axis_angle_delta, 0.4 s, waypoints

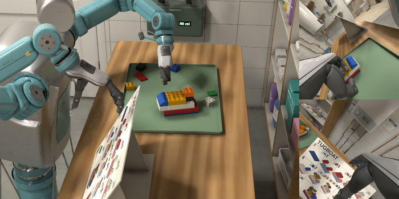R 370 -392 320, 0 0 -100, 100 0 0, 96, tips 15 -12 123, 21 106 124, 4 106 125. L 507 130 87, 1 -1 -100, -21 98 -1, 15, tips 17 -26 106, 17 -68 108, 6 -44 74. Base. Camera 620 -1457 1036, -9 84 -54, 100 10 -1

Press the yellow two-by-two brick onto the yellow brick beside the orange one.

right position: 0.0 0.0 0.0; rotation: -0.94 -0.26 -0.22 0.1
left position: -13.1 7.3 -3.5; rotation: 0.29 0.78 -0.56 0.8; gripper: 1.5; thumb: 0.0 0.0 0.0; index: 0.0 0.0 0.0; middle: 0.0 0.0 0.0
base: 0.0 0.0 0.0
